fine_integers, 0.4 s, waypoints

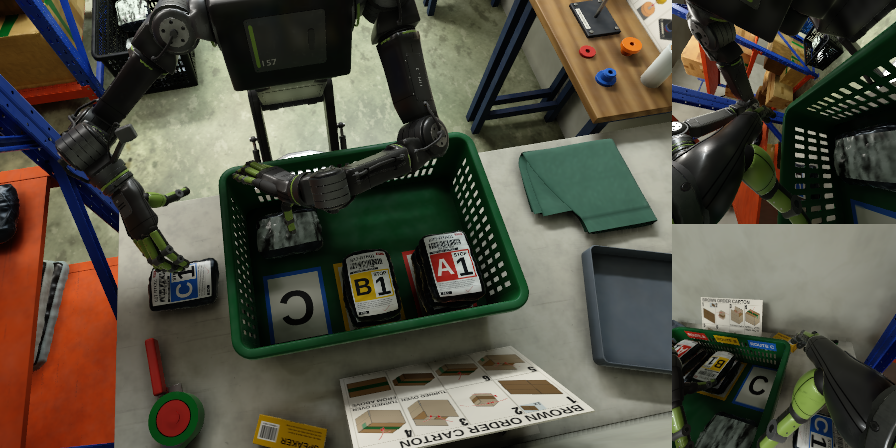R 456 -251 328, 7 64 -76, 100 -5 5, 96, tips 15 -32 111, 21 124 111, 4 125 113, -12 125 109, -30 121 88. L 386 -104 237, 11 -46 -88, 88 46 -13, 96, tips 15 35 108, 21 -128 109, 4 -128 110, -13 -129 106, -29 -121 88. Base. Camera 835 -33 1087, -40 7 -91, 19 98 -1
45607,-25081,32814,-18682,-18040,-7339,9600,1476,-3173,11141,2105,12439,11100,381,12537,11253,-1232,12543,10904,-2966,12102,8830,38636,-10443,23670,13866,23871,-4980,9600,1518,3455,10842,2103,-12790,10874,403,-12800,10981,-1253,-12891,10590,-2936,-12095,8825,0,0,0

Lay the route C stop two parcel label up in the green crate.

41475,-30452,33112,-18831,-15480,-6309,9600,1526,-3099,11161,2109,12497,11079,387,12576,11218,-1253,12595,10871,-2976,12115,8815,38438,-10655,15630,19714,20908,-3328,9600,1520,3478,10823,2099,-12793,10870,405,-12801,10975,-1249,-12893,10585,-3020,-12332,8495,1,4,-3
